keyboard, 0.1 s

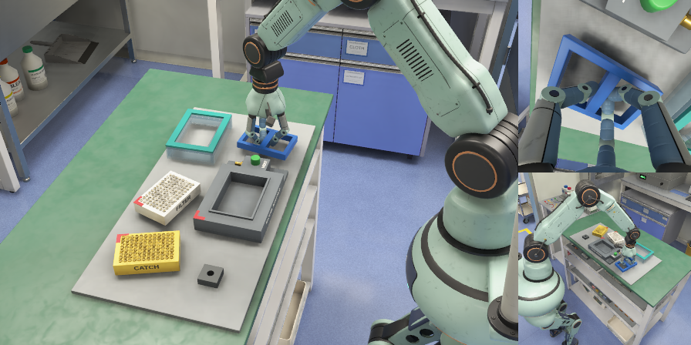R 6 863 1165, 0 100 0, -92 0 40, 9, tips 0 -17 145, 6 9 142, -6 9 142. Base. Camera 901, -1 64 77, 100 1 0

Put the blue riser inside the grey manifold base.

> r2 z12
